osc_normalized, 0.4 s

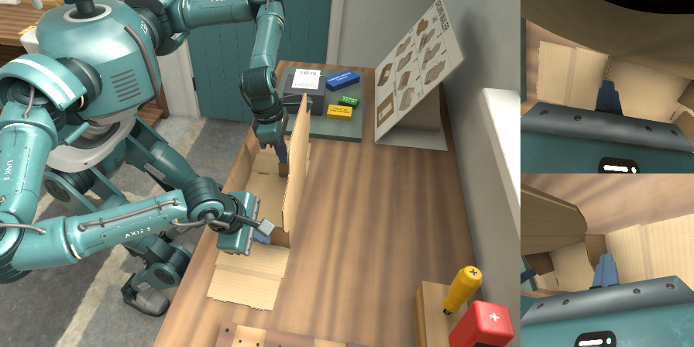R 513 -230 799, 34 40 -85, 12 -92 -38, 0. L 484 -1 822, 26 3 -97, 13 -99 0, 0. Base. Camera 688 -669 1430, -27 67 -69, 94 34 -4

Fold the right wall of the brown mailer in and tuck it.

[-0.001, -0.420, -0.002, -0.264, 0.240, 0.058, 1.00, 0.000, 0.000, 0.000, 0.000, 0.000, 0.000, 1.00, 0.000, 0.000, 0.000]
